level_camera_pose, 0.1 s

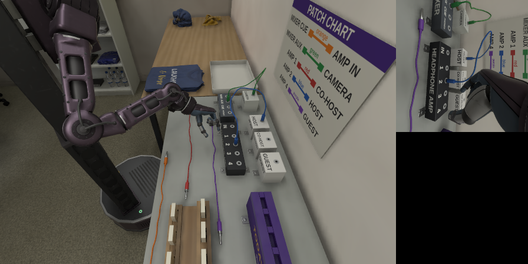R 31 488 466, 35 76 -55, 84 1 55, 27, tips 12 12 105, 12 67 106, 5 36 62, -8 35 54, -18 33 49. Base. Camera 630, -3 72 69, 100 4 0
R508622366535576445584501555027t500500500i500500500m500500500r500500500l500500500 B500500500

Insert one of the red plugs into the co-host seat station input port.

R498621356525575438592501539027t501500499r500500501
